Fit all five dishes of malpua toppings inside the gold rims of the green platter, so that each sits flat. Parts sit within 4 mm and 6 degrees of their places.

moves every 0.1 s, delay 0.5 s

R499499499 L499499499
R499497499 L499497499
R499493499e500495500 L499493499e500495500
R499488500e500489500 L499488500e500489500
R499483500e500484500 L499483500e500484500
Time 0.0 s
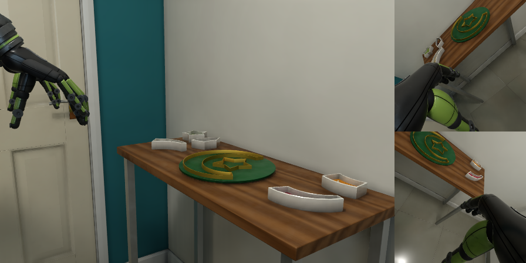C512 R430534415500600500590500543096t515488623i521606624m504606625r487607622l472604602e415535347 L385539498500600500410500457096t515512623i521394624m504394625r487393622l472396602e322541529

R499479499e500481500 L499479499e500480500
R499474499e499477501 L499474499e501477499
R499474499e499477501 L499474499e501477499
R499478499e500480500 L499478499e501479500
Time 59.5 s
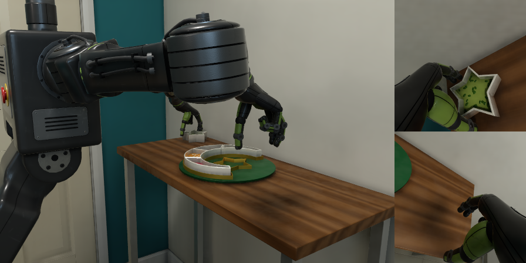C512 R534552443500600500592500539078t515500625i524593626m507593626r490541566l479539560e502507356 L493587631499600501427500431080t515501625i524407626m506405626r490459566l479460559e410520579

L499499499t501477498i499507500m500508498r500500497l500500497
Lt502469496i499513499m499513497
L499499500t502472496r500500497
Lt502469494i499517498m499518496r500500497l501499498
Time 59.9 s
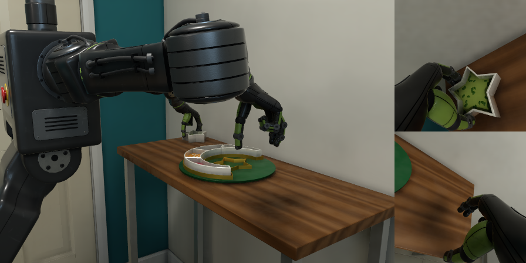C512 R534552443500600500592500539078t515500625i524593626m507593626r490541566l479539560e502507356 L493587630499600501427500432064t515493625i524414626m507415626r490459566l479460559e410520579

L499497500l501499498
L499485499r499500497l501499498
L499471498r499500497l500500498
L502460490500499499500
L505457479r500499497l500500498
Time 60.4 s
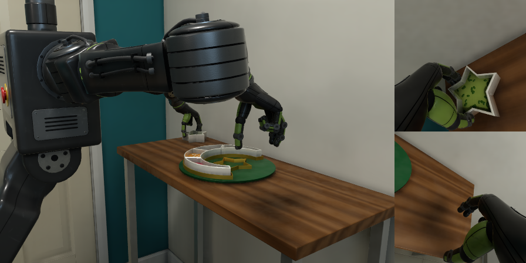C512 R534552443500600500592500539078t515500625i524593626m507593626r490541566l479539560e502507356 L493587630499600501427500432060t515490625i523415626m506415625r490459562l479460556e410520579

Re501501501 L510469463500498500500e496480501
L513485451500496500500e502486500
L516495445500496500500r500499499l500499499e509492498
L516497445499496500500e514492496
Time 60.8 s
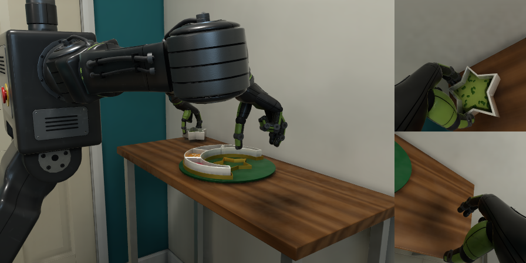C512 R534552443500600500592500539078t515500625i524593626m507593626r490541566l479539560e502507356 L493580630499600501427500431059t515490625i523416626m506415625r490459559l479459554e407515580

L515499445499495501500
L515498444500495500500
L516497444500496500500
L515499445499496500500
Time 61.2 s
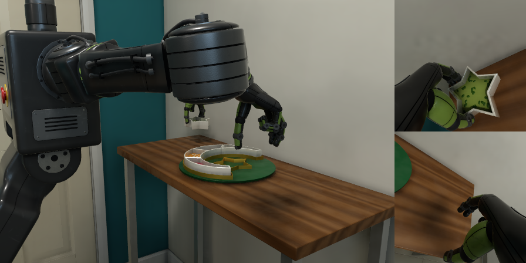C512 R534551443500600500592500539078t515500625i524593626m507593626r490541566l479539560e502506356 L500569610500600501431501428059t515490625i523416626m506415625r490458557l479459552e407509581

L515499445499496500500e531498486
L515499446500495500500e532494483
L516498446500495500500
L515499445500496500500
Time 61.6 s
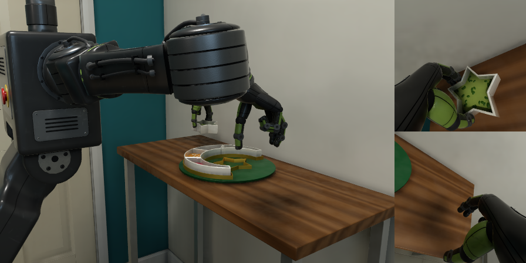C512 R534552443500600500592500539078t515500625i524593626m507593626r490541566l479539560e502507356 L506569589500600501435501424059t515490625i523416626m506415625r490458556l478458551e415507578

L515498445500496500500
L514498447499496500500e535501471
L513500452499497500500e532499470
L512503458500498500500
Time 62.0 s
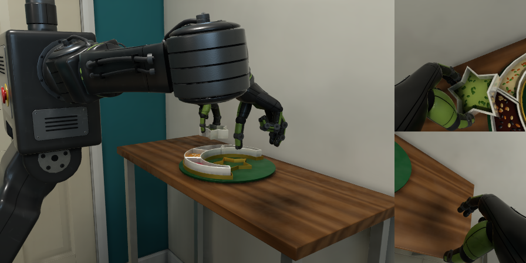C512 R534552443500600500592500539078t515500625i524593626m507593626r490541566l479539560e503507356 L514569562500600501442500419059t515490625i523416626m506415625r490458556l478458551e429506571

L508509468
L505514478
L501516490
L500514497
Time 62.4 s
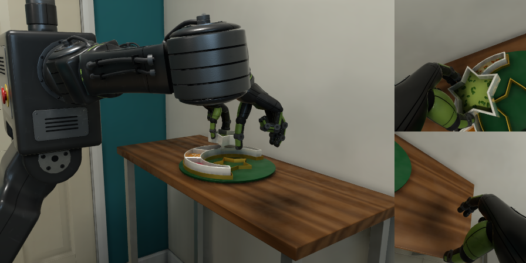C512 R534552442500600500592500539078t515500625i524593626m507593626r490541566l479539560e503507356 L520569542499600500446500416059t515490625i523416626m506415625r490458556l478458551e443506559

L499508501
Lt501468493m500516497r500499499
hold
hold
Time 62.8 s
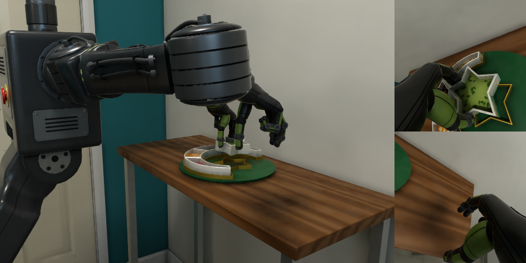C512 R534552442500600500592500539078t515500625i524593626m507593626r490541566l479539560e503507356 L524574529499600501447500415059t515490625i523416626m506415625r490458556l478458551e450510552

L498498500
L498498500500499499500
L498501501499499498500t502469494i499515498
L498503501498500497500t502470495
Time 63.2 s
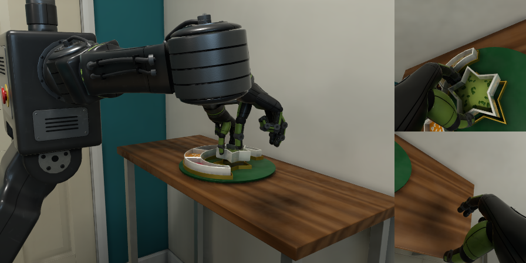C512 R534552443500600500592500539078t515500625i524593626m507593626r490541566l479539560e503507356 L525578529499600501447500415059t515490625i523416626m506415625r490458556l478458551e450512552

L497504502497501497500
L496504502497501497500t502471495i499514499m500515498
L497504501498501497500t502472496i499513499m500514498
L498503500t502473496
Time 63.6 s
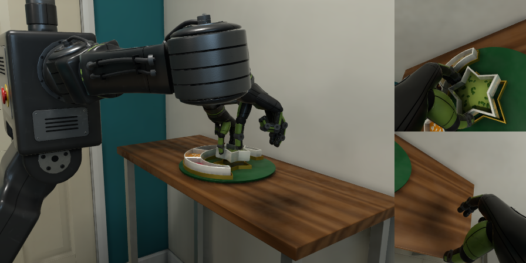C512 R534552443500600500592500539078t515500625i524593626m507593626r490541566l479539560e503507356 L524578529500600500448500415059t514490624i523416626m506415625r490457556l478458551e450512552

L499503500
L499503500
L498503500t502472496
L498503500t502469495i499515499m499516498
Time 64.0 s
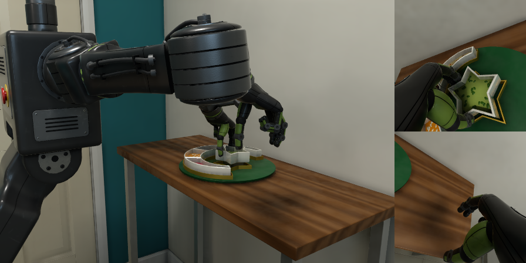C512 R534552443500600500592500539078t515500625i524593626m507593626r490541566l479539560e503507356 L524580529504600497447499415059t514490624i523416625m507415625r490457556l478458551e447514555

L498503500
L499503500t503468494m499516497
L499503500i499515498e503499497
Re500497501 L499502501
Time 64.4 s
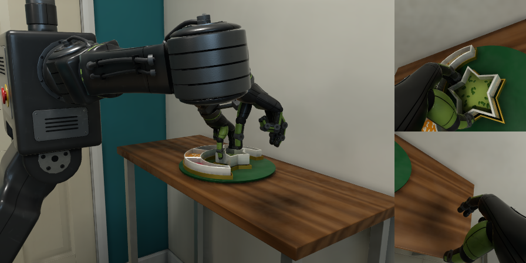C512 R534552443500600500592500539078t515500625i524593626m507593626r490541566l479539560e503507356 L524582529505600497446500416060t514490624i523416625m507415625r490457556l478458551e447515555

L498500501
L498500501
hold
hold
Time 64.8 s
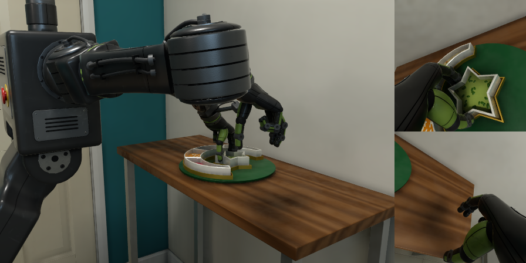C512 R534552443500600500592500539078t515500625i524593626m507593626r490541566l479539560e503507356 L524584529505600496446500416059t514490624i523416626m506415626r490457556l478458551e448516554

Lt501478497i499510499m500511498
L499499500t500493500i500503500m500503500
Lt500501500i500499500m500499500
Lt500503500i500497500m500497500
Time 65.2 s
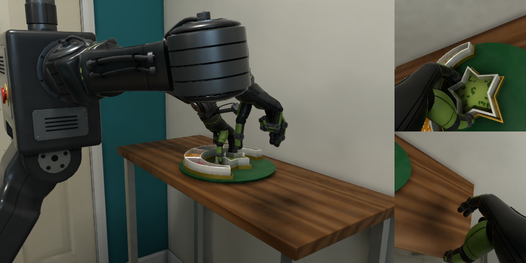C512 R534552442500600500592500539078t515500625i524593626m507593626r490541566l479539560e503506356 L524585529505600497446500416060t515491624i523416625m506415625r490457556l478458551e448515554

Lt500506500i500495500m500495500r500500501
Lt500512500i500488500m500487500r500501502l500500503
Lt500509500i500492500m500492500r500502506l500501504
Lt500504500r500501504l501503504
L498498501r500501506l501502505
Lr500501505l500500503
L498499501r500501505l500500503
Lr500500502
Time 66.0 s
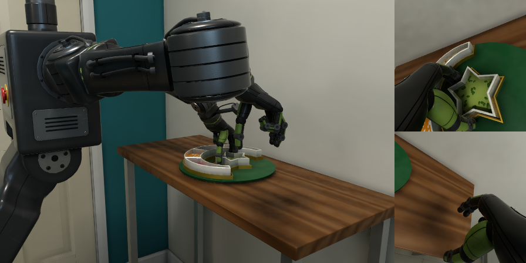C512 R534552443500600500592500539078t515500625i524593626m507593626r490541566l479539560e503506356 L524585529505600496446500416083t515503625i523405626m506404625r490458558l478459553e448516554

Lr500500501
hold
L499491500l500500501
L499477500
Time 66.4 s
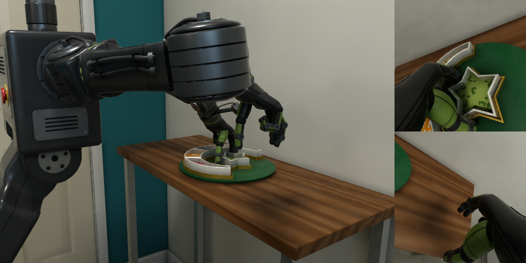C512 R534552443500600500592500539078t515500625i524593626m507593626r490541566l479539560e503506356 L524585529505600496446500416082t515502625i523405625m506404625r490460565l478460558e448515554

L499467501
L499465501
L497463501
L494456503
L485455509500502501500e487475511
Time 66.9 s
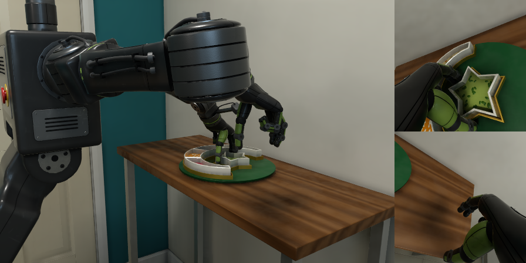C512 R534552443500600500592500539078t515500625i524593626m507593626r490541566l479539560e503506356 L524583529505600496446500416082t515502625i523405625m506404625r490460566l478461559e447513555

L471463516501504502500e476475520
L461475522501504502500
L455486526501505502500
L454494527501505502500
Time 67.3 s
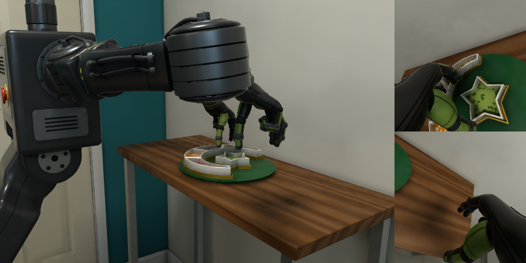C512 R534552443500600500592500539078t515500625i524593626m507593626r490541566l479539560e503506356 L523567530505600497446500416082t515502625i523405625m506404625r490460566l478461560e445506557

L455497526501505502500e457498525
L459497523501504502500e459497520
L464497520501503502500e462497516
L470497517501503501500e469501511
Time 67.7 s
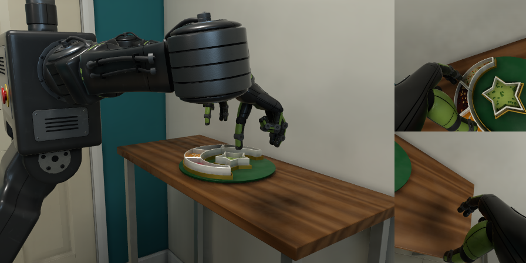C512 R534552442500600500592500539078t515500625i524593626m507593626r490541566l479539560e503506356 L511553537503600498442500419082t515502625i523405625m506404625r490460566l478461560e431498568

L476497514e473502509
L484499509
L493499504
hold
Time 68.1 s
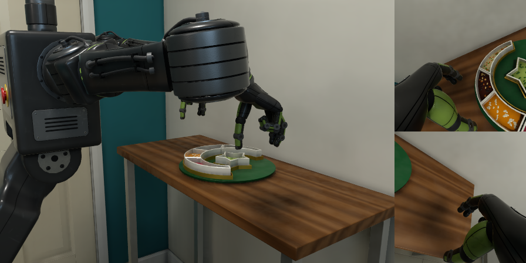C512 R534552443500600500592500539078t515500625i524593626m507593626r490541566l479539560e502506356 L492552548501600499437500423082t515502625i523405625m506404625r490460566l478461560e413497577

L499499500
hold
hold
hold
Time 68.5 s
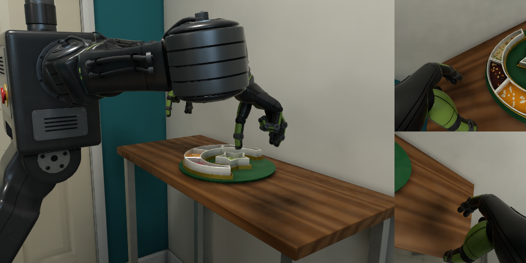C512 R534552443500600500592500539078t515500625i524593626m507593626r490541566l479539560e502506356 L483551553500600500435500424082t515502625i523405625m506404625r490460566l478461560e405498580

hold
hold
hold
hold
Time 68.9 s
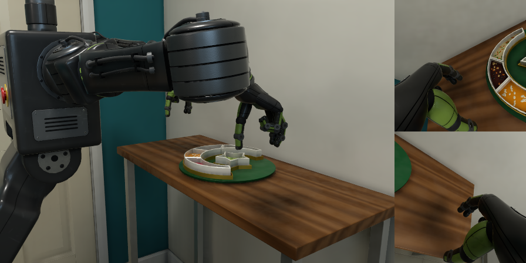C512 R534552443500600500592500539078t515500625i524593626m507593626r490541566l479539560e502506356 L483551553500600500435500424082t515502625i523405625m506404625r490460566l478461560e405498580

hold
hold
hold
hold
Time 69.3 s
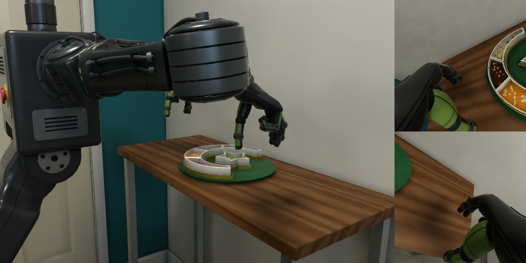C512 R534552443500600500592500539078t515500625i524593626m507593626r490541566l479539560e502506356 L483551553500600500435500424082t515502625i523405625m506404625r490460566l478461560e405498580

hold
hold
hold
hold
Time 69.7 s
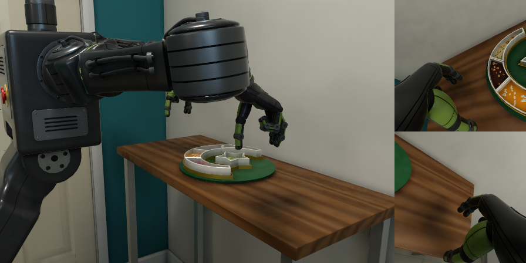C512 R534552443500600500592500539078t515500625i524593626m507593626r490541566l479539560e502506356 L483551553500600500435500424082t515502625i523405625m506404625r490460566l478461560e405498580

done
